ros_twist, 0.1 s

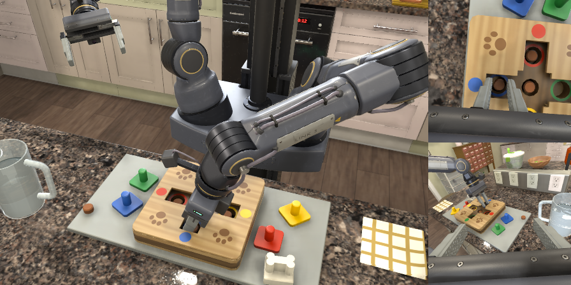R 290 -318 256, 71 62 -34, 63 -77 -10, 110. L 520 15 56, 0 -34 -94, -100 -3 0, 24. Camera 970 233 662, -73 -28 -63, -35 94 -1

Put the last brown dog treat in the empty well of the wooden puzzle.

right_twist: {linear: {x: 0.000, y: 0.000, z: 0.000}, angular: {x: 0.00, y: 0.00, z: 0.00}}
right_gripper: {position: 0.110}
left_twist: {linear: {x: 0.001, y: -0.008, z: 0.060}, angular: {x: 0.00, y: 0.01, z: 0.09}}
left_gripper: {position: 0.024}
